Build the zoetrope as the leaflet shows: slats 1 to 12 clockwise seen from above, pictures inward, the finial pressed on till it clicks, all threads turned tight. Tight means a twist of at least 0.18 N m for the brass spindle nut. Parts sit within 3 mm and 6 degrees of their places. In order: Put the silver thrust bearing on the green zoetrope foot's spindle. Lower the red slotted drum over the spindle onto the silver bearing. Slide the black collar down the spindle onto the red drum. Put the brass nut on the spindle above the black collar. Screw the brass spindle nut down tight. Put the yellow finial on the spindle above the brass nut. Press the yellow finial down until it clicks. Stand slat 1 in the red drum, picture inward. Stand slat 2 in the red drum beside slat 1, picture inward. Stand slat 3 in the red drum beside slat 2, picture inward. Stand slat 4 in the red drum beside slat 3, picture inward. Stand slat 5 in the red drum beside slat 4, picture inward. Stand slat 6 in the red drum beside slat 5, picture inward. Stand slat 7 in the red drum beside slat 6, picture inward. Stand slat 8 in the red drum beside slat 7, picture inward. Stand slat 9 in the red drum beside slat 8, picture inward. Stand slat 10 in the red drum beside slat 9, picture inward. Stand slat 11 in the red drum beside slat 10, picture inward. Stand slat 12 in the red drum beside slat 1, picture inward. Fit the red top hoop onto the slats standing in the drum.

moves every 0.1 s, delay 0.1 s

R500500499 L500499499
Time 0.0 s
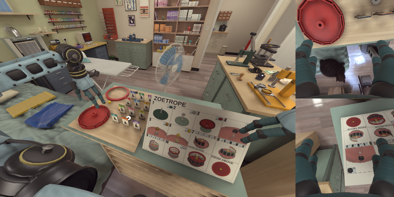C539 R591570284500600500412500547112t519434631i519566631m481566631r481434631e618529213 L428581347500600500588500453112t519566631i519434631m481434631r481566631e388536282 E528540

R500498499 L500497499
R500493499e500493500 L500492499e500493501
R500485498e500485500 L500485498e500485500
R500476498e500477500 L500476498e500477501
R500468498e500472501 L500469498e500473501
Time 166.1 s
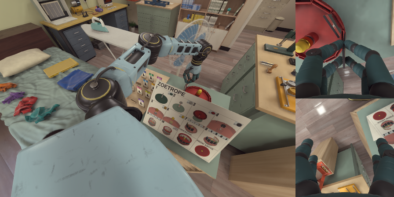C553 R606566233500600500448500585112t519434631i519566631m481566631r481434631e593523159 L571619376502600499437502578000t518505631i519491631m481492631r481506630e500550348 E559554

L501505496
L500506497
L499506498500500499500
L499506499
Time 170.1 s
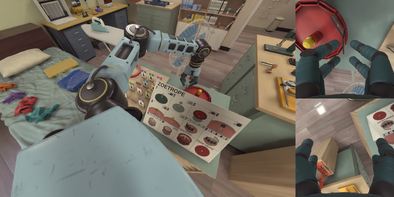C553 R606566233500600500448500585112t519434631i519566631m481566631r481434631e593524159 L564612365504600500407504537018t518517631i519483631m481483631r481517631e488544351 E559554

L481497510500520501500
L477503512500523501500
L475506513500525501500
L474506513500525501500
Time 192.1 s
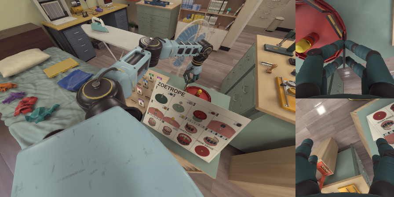C553 R606566233500600500448500585112t519434631i519566631m481566631r481434631e593523159 L572620375501600498437502578000t518506630i519492631m481492631r481506630e501553347 E559554

L501506497
L500507498
L499507498
L499507499
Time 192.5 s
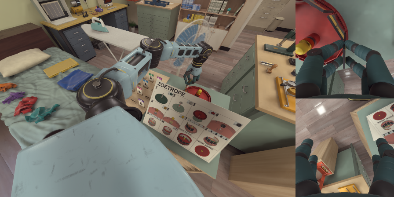C553 R606566233500600500448500585112t519434631i519566631m481566631r481434631e593523159 L573622375501600497437503578000t518506630i519492631m481492631r481506630e502554347 E559554

L499507499
L499506499
L499506499
L499506499
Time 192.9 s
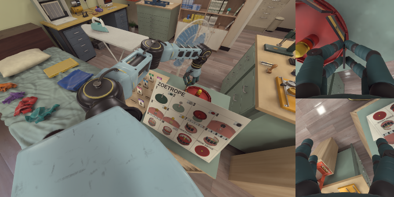C553 R606566233500600500448500585112t519434631i519566631m481566631r481434631e593523159 L573624375501600497437503578000t518506630i519492631m481492631r481506630e503555346 E559554

L499505499
hold
hold
hold
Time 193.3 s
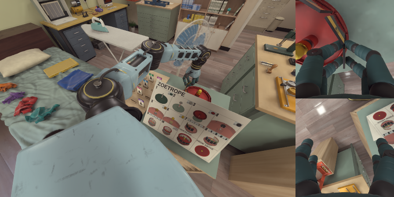C553 R606566233500600500448500585112t519434631i519566631m481566631r481434631e593523159 L573626375501600497437503578000t518506630i519492631m481492631r481506630e503556346 E559554

L498499499500499500500
L494499495500492500500
L490499491500484500500i500528482e488495506
L486499486500478500500e481492508
L485499484500475500500
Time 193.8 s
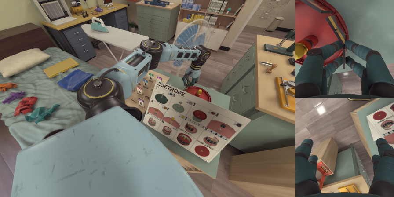C553 R606566233500600500448500585112t519434631i519566631m481566631r481434631e593523159 L572626374501600498433502574000t518506630i519492631m481492631r481506630e501555347 E559554

L486499482500474500500
L487500481500474500500
L488500481500474500500
L490499481499475500500t500486494i500522488m500517492r500484492
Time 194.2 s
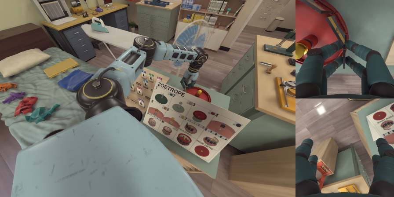C553 R606567233500600500448500585112t519434631i519566631m481566631r481434631e593524158 L568626369502600499415502553000t518506630i519492631m481492631r481506630e495554350 E559554

L493499485499481500500t500495498i500508497m500506498r500495498
Lt500501500i500499500m500499500r500501500
Lt500503500i500497500m500497500r500503500
Lt500505499i500495499m500495499r500505499
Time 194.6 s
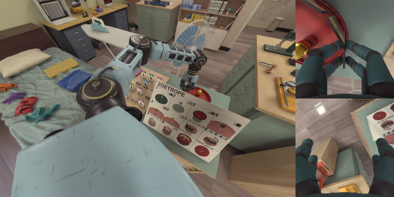C553 R606567233500600500448500585112t519434631i519566631m481566631r481434631e593524159 L566626364502600499406503533000t518508631i519491632m481491631r481508631e491553351 E559554

Lt500509499i500491499m500491499r500509499
Lt500508500i500493500m500494500r500508500
Lt500504501i500496500r500505501
hold
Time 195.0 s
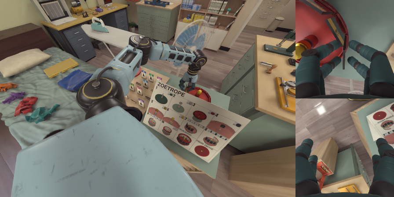C553 R606567233500600500448500585112t519434631i519566631m481566631r481434631e593524159 L565626364502600498405502532016t518516630i519484631m481484630r481515630e491553351 E559554

hold
hold
hold
hold
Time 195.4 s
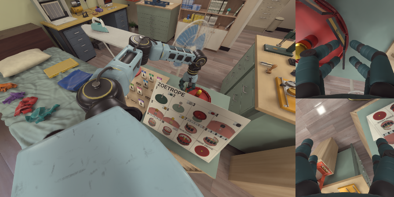C553 R606567233500600500448500585112t519434631i519566631m481566631r481434631e593524159 L565626364502600498405502532018t518517631i519483631m481483631r481517631e491553351 E559554

L499488499
L499477499
L497462500500501500500
L495455501500502500500
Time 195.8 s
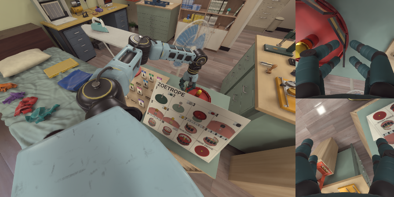C553 R606567233500600500448500585112t519434631i519566631m481566631r481434631e593524158 L565624364502600498405503532017t518517631i519483631m481483631r481517631e490552351 E559554

L489460505500506500500
L482472510500510500500
L472487516500516501500
L464497521500520501500
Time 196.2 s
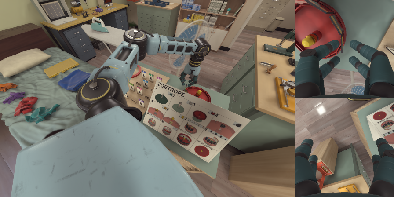C553 R606567233500600500448500585112t519434631i519566631m481566631r481434631e593524159 L563612366502600499407503537017t518517631i519483631m481483631r481517631e486548352 E559554

L458503524500524501500
L455506525500525501500
L454507524500526500500
L454507523501526500500
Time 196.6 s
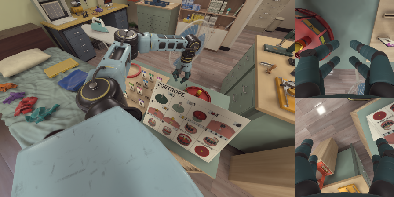C553 R606567233500600500448500585112t519434631i519566631m481566631r481434631e593524158 L552612372502600498418502557017t518517631i519483631m481483631r481517631e477548353 E559554

L453507520501526500500
L453507518501526501500
L452507516501526501500
L452507515500526501500
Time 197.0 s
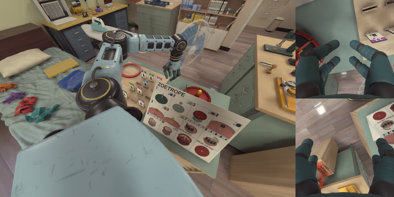C553 R606567233500600500448500585112t519434631i519566631m481566631r481434631e593524158 L538614379501600498437502577017t518517631i519483631m481483631r481517631e466550353 E559554

L452507513500526501500
L452506511500526501500
L452506509501526500500
L451506507501526500500
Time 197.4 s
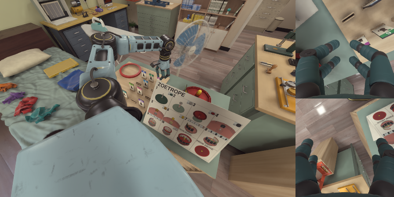C553 R606567233500600500448500585112t519434631i519566631m481566631r481434631e593524158 L523617384500600498460502592017t518517631i519483631m481483631r481517631e455550351 E559554

L450507504501526500500
L450507502500527501500
L450506501500527501500e467504483
L450506500500526500500e468505481
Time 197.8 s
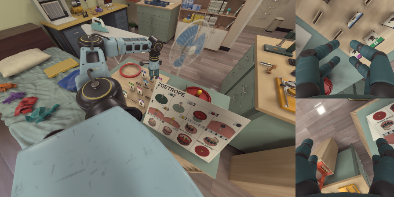C553 R606567233500600500448500585112t519434631i519566631m481566631r481434631e593524159 L508619386500600499487501599017t518517631i519483631m481483631r481517631e444551346 E559554

L449507498500526500500e467506478
L449507496500526500500e467506476
L449507493501526500500e467503475
L449507491500526500500e468501473
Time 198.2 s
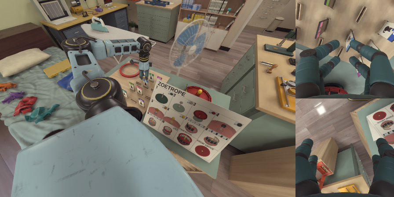C553 R606566233500600500448500585112t519434631i519566631m481566631r481434631e593523159 L493620386500600499515501599017t518517631i519483631m481483631r481517631e433551340 E559554

L449507490500526500500e470501472
L451506490500525500500
L459505491500521500500
L469504493500516500500
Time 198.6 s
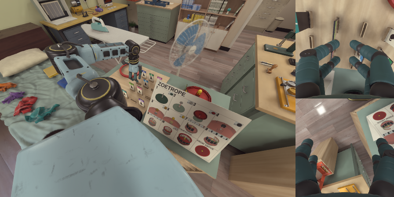C553 R606566233500600500448500585112t519434631i519566631m481566631r481434631e594523159 L478623384500600500542500591017t518517631i519483631m481483631r481517631e424552332 E559554

L481502495
hold
hold
hold
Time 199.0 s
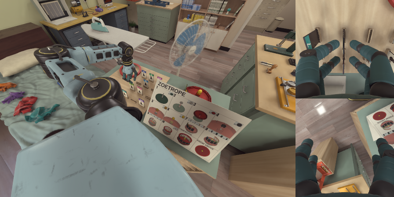C553 R607566233500600500448500585112t519434631i519566631m481566631r481434631e594523159 L470624383500600500554500584017t518517631i519483631m481483631r481517631e420552327 E559554

hold
L499508499
L499517499
L499527499
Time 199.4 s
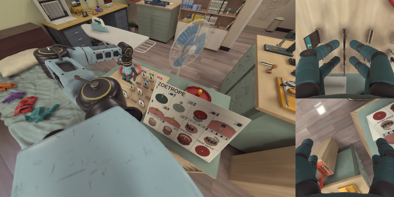C553 R607566233500600500448500585112t519434631i519566631m481566631r481434631e594523159 L470625383500600500554500584017t518517631i519483631m481483631r481517631e420552327 E559554

L499530499t500494500i500505500m500504500r500495500
L499525498e504504504
L499516498501500500500t500494500i500505500m500504500r500495500
Lt500494500i500505500m500504500r500495500
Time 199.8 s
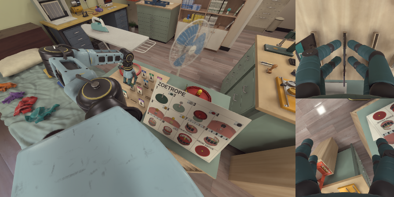C553 R606566233500600500448500585112t519434631i519566631m481566631r481434631e594523159 L469634383500600499554501584009t518512631i519487631m481486631r481513631e421552329 E559554

Lt500494500i500505500m500504500r500495500
L500501499t500495500i500505500m500504500r500495500
L500500499t500499500i500500499m500504500r500495500
Lt500500499i500500499m500502500r500495500
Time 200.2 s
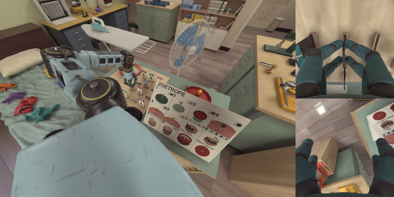C553 R607566233500600500448500585112t519434631i519566631m481566631r481434631e594524159 L469635383500600500554500584001t518507632i519490632m481490631r481508631e421553329 E559554

Lt500492496i500511495m500509496r500491495
Lt500486493i500521490m500518491r500483490
Lt500482490i500527485m500525485r500477485
Lt500483491i500526486m500524486
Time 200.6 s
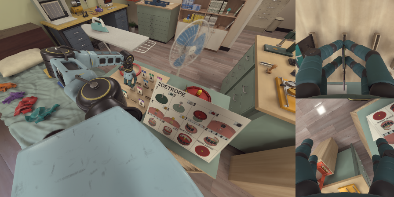C553 R607566233500600500448500585112t519434631i519566631m481566631r481434631e594524159 L469635383500600500554500584000t518505631i519491631m481491631r481506631e421553329 E559554

hold
hold
L501499499
hold
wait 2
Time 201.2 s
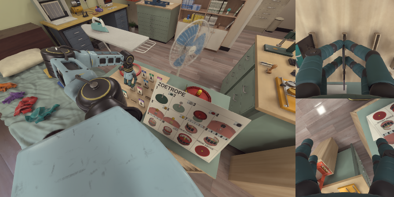C553 R607566233500600500448500585112t519434631i519566631m481566631r481434631e594523159 L470635383500600500554500584000t518505631i519491631m481491630r481506630e422553329 E559554

L500487498
L500474498
L500454498
L500440498e491498489
L501433499e494498493
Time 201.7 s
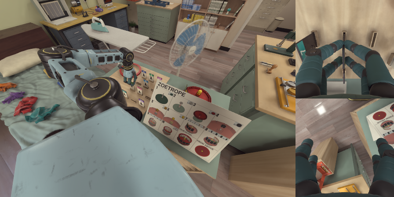C553 R607566233500600500448500585112t519434631i519566631m481566631r481434631e594523159 L470630382500600500554500584000t518505631i519491631m481491630r481506630e420552328 E559554

L504435499500498500500e497500496
L515447498499495500500
L528461497499490500500
L545475497499484501500
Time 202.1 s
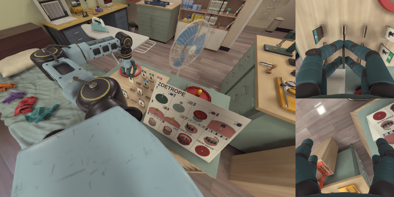C553 R607566233500600500448500585112t519434631i519566631m481566631r481434631e594523159 L471610383501600501553499585000t518505631i519491631m481491630r481506630e419552326 E559554

L559484496500479501500
L569490496500475500500
L574492495500473500500
L575493495500473499500
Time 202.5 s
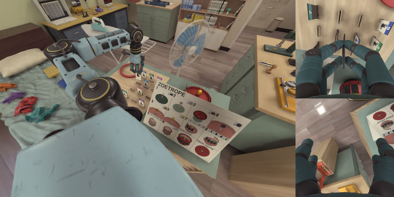C553 R607567233500600500448500585112t519434631i519566631m481566631r481434631e594524159 L487604382499600500535500594000t518505631i519491631m481491630r481506630e427551335 E559554

L576493494500473499500
L576493494500473499500
L576493494501472499500
L576493494501472500500
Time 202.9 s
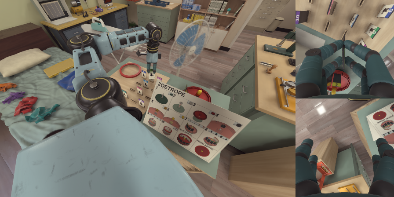C553 R606567233500600500448500585112t519434631i519566631m481566631r481434631e594524159 L510602381500600500507500600000t518505631i519491631m481491630r481506630e442549345 E559554

L576493494501472500500
L576493495501473499500
L576493495501473499500e572495508
L576494495501473499500e574493502
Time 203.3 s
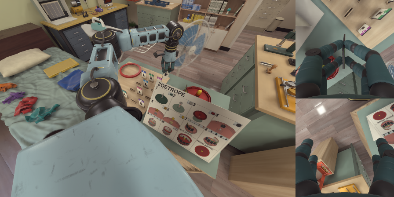C553 R606567233500600500448500585112t519434631i519566631m481566631r481434631e593524159 L533600380499600500478500597000t518505631i519491631m481491630r481506630e462549352 E559554

L575493495501473499500
L571494495501474499500
L564495495501476499500
L550506496501481499500
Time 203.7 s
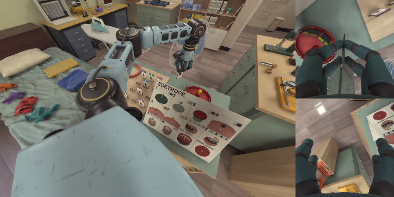C553 R606566233500600500448500585112t519434631i519566631m481566631r481434631e593523159 L556598378499600499451500587000t518505631i519491631m481491630r481506630e484546352 E559554

L534518497501487499500
L518536499
L508549500
L501551501
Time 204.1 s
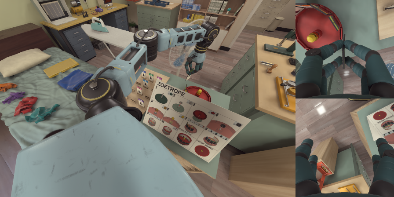C553 R606566233500600500448500585112t519434631i519566631m481566631r481434631e593523159 L569602377499600499437500578000t518505631i519491631m481491630r481506630e498548348 E559554

L499543501
L498528501501500499500
L498515500t500484492m500524486r500478487
L498506499
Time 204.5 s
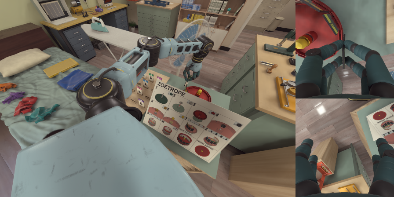C553 R606566233500600500448500585112t519434631i519566631m481566631r481434631e593523158 L571616377500600499436500577000t518505631i519491631m481491630r481506630e500553347 E559554

hold
hold
hold
hold
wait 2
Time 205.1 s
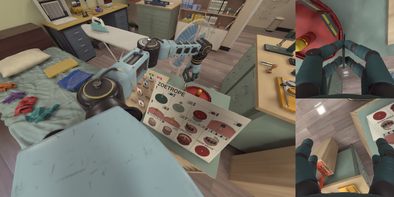C553 R606566233500600500448500585112t519434631i519566631m481566631r481434631e593523159 L570618378500600500436500577000t518505631i519491631m481491630r481506630e500554348 E559554

L498499500
hold
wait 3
L500500497
L501500496
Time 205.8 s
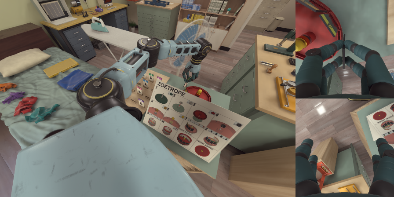C553 R606566233500600500448500585112t519434631i519566631m481566631r481434631e593523159 L570618378500600500436500577000t518505631i519491631m481491630r481506630e500554348 E559554

L502501494499500500500
L502502493
L502502493
L502503493499501499500
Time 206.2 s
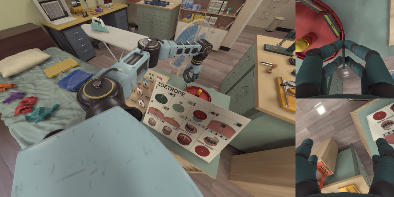C553 R606566233500600500448500585112t519434631i519566631m481566631r481434631e593523159 L571619376500600499436501577000t518505631i519491631m481491630r481506630e500554347 E559554

L502504494
L502505495
L501506496
L500506497
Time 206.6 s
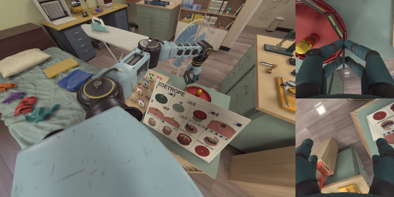C553 R606566233500600500448500585112t519434631i519566631m481566631r481434631e593523159 L572620375501600498437502578000t518505631i519491631m481491630r481506630e500555347 E559554

L499507498
L499507499
L499507499
L499507499
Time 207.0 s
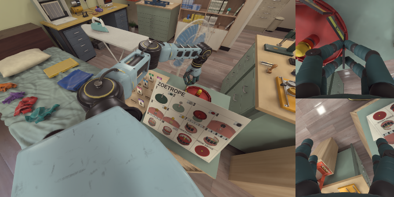C553 R606566233500600500448500585112t519434631i519566631m481566631r481434631e593523159 L572622374501600498437502578000t518505631i519491631m481491630r481506630e501556347 E559554

L499506499
L499506499
L499506499t500485492m500525485
L499505499
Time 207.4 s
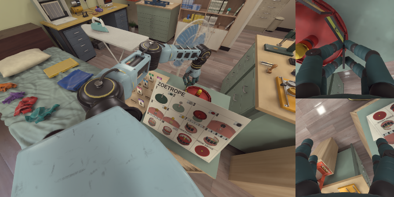C553 R606566233500600500448500585112t519434631i519566631m481566631r481434631e593523159 L572625375501600498437502578000t518505631i519491631m481491630r481506630e501557347 E559554

hold
hold
hold
L494499495500492500500
L490499490500484500500
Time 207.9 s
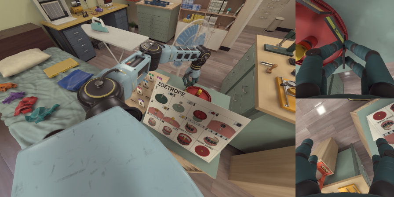C553 R606566233500600500448500585112t519434631i519566631m481566631r481434631e593523159 L572626375501600498437502578000t518505631i519491631m481492630r481506630e501557347 E559554

L486499486500478500500
L485499484499475500500
L486499482499474500500
L487499482499474500500
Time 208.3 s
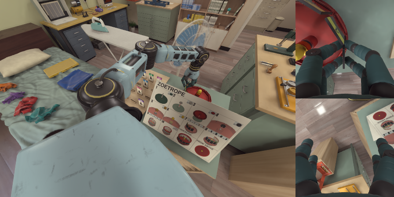C553 R606566233500600500448500585112t519434631i519566631m481566631r481434631e593523159 L569625371501600499424502565000t518505631i519491631m481492630r481506630e496557349 E559554

L489500481500474500500
L490500481500475500500t500488494i500519490m500519489r500483490
L493500485500482500500t500496498i500507497m500507497r500494497
L495499491499489500500t500501500i500499500m500499500r500501500
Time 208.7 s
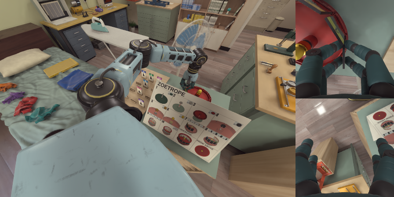C553 R606566233500600500448500585112t519434631i519566631m481566631r481434631e593523159 L566625366502600499409502541000t518505631i519491631m481491630r481506630e491557351 E559554

Lt500503500i500497500m500497500r500503500
Lt500505500i500495500m500495500r500505500
Lt500511500i500491500m500490500r500510500
Lt500509500i500494500m500492500r500508500
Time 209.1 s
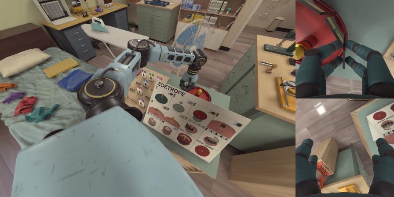C553 R606566233500600500448500585112t519434631i519566631m481566631r481434631e593523159 L565625364502600499405502532005t518509631i519488631m481488631r481509631e489556351 E559554

Lt500505500i500497500m500497500
hold
hold
hold
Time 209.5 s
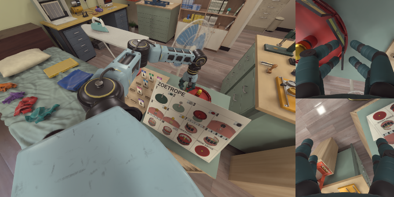C553 R606566233500600500448500585112t519434631i519566631m481566631r481434631e593523159 L565625364502600498405502532018t518517631i519483631m481482631r481517631e489556351 E559554

L499489499
L499477499
L499463500500501500500
L497455501500502500500e498481502
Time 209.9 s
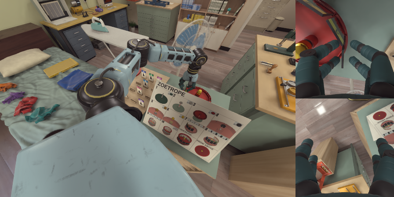C553 R606566233500600500448500585112t519434631i519566631m481566631r481434631e593523159 L565623364502600498405502532018t518517631i519483631m481483631r481517631e489556351 E559554

L493460504500506500500
L488472507500510501500
L482486512500515501500
L477497516500520501500
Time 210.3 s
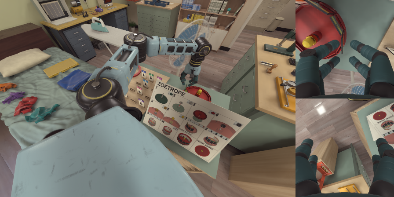C553 R606566233500600500448500585112t519434631i519566631m481566631r481434631e593523159 L564611365502600499407502537018t518517631i519483631m481483631r481517631e487551352 E559554

L474503519500523500500
L472506521500525500500
L471506521501526500500
L470507521501526500500
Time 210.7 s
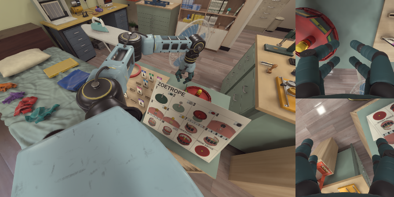C553 R606566233500600500448500585112t519434631i519566631m481566631r481434631e593523159 L556611370501600498418502557018t518517631i519483631m481483631r481517631e481551353 E559554

L470507521501526500500
L470507521501526501500
L470507521501526501500
L471506521500527501500
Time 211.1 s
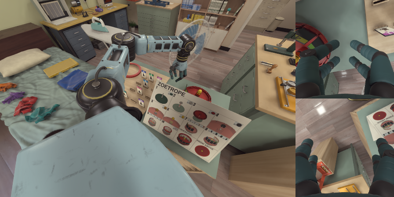C553 R606566233500600500448500585112t519434631i519566631m481566631r481434631e593523159 L548613377501600499436502577018t518517631i519483631m481483631r481517631e475551353 E559554

L470507521500527500500
L470507521500526500500
L470507521501526500500
L471506521501526500500
